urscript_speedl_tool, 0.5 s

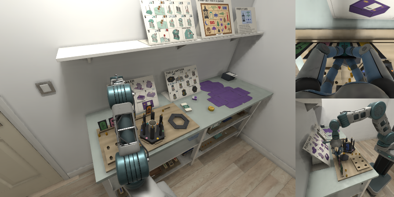R -188 625 671, 0 100 0, 95 0 -30, 17, tips 0 -17 157, 17 0 158, 0 18 157, -18 0 158. Base. Camera 752, 0 58 81, 100 0 0

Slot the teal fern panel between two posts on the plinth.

speedl(in_tool([0.000, 0.000, 0.000, 0.00, 0.00, 0.00]), a=5)
rq_move(255)
set_thumb([0.000, 0.024, -0.008])
set_index([-0.037, 0.000, -0.016])
set_middle([0.000, -0.033, -0.014])
set_ring([0.035, 0.000, -0.014])
set_base([0.000, 0.000, 0.000])
